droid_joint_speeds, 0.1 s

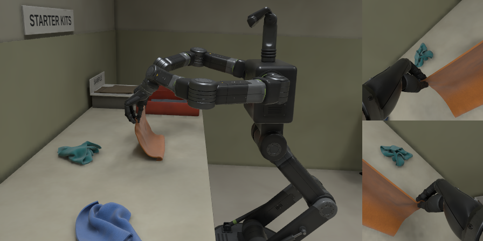R joints 104 32 -102 90 70 -66 61, 584 -117 185, -6 0 -100, 100 6 -6, 0, tips 14 39 126, 26 50 126, 4 55 127, -13 47 122, -28 49 109. L joints 94 32 -87 90 63 -74 57, 584 114 184, -6 1 -100, -100 7 6, 0, tips 15 -38 126, 22 -50 126, 4 -52 127, -12 -47 121, -28 -49 109. Torso joints 282. Base. Camera 375 1477 602, 1 -96 -29, -100 -2 4

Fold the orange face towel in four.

[-0.25, -0.20, 0.03, -0.58, 0.14, 0.18, -0.35, 1.00, 0.000, 0.000, 0.000, 0.000, 0.000, 0.000, 0.000, 0.000, 0.000, 0.000, 0.000, 0.000, 0.000, 0.000, 0.000, -0.16, -0.21, -0.01, -0.59, 0.07, 0.21, -0.34, 1.00, 0.000, 0.000, 0.000, 0.000, 0.000, 0.000, 0.000, 0.000, 0.000, 0.000, 0.000, 0.000, 0.000, 0.000, 0.000, -0.001, 0.000, 0.000, 0.00]
